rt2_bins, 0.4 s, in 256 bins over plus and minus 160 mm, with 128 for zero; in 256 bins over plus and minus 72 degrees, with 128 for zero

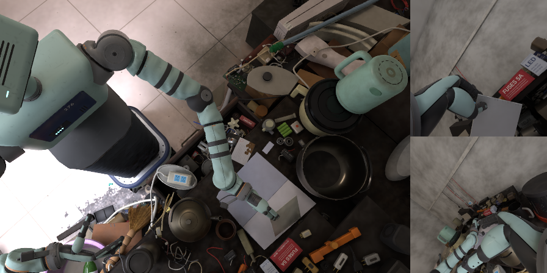R 425 -107 393, -16 98 -9, 97 14 -21, 81, tips 13 -10 103, 18 89 104, 3 90 105. L 756 250 167, 82 17 -55, -54 -11 -83, 0, tips 13 -34 102, 18 -43 104, 6 -44 103. Camera 543 139 1135, -15 14 -98, 70 71 0

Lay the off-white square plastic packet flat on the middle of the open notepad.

0 128 128 128 128 128 128 0 128 128 128 128 128 128 128 128 128 98 120 104 128 130 128 255 128 133 132 129 125 130 128 127 129
